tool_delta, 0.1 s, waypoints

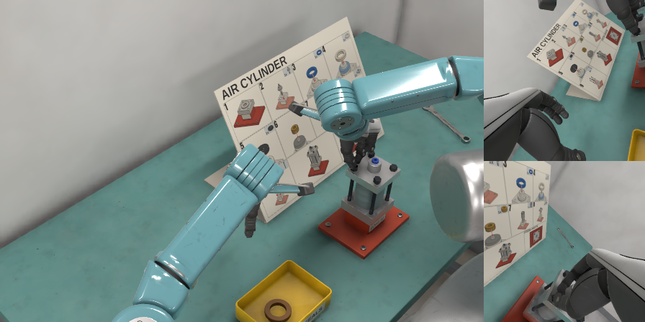R 221 831 950, 0 100 1, 71 0 70, 0, tips 15 39 122, 17 56 123, 6 44 63. L 5 833 806, 0 100 0, 26 0 -97, 57, tips 15 -10 124, 21 -83 126, 4 -83 125. Base. Camera 1005, 0 66 75, 100 0 0

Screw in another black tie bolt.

R499499504501499386507t499490502i499502501m500500500 L501499500499501501501t500500500i500500500m500500500 B500500500
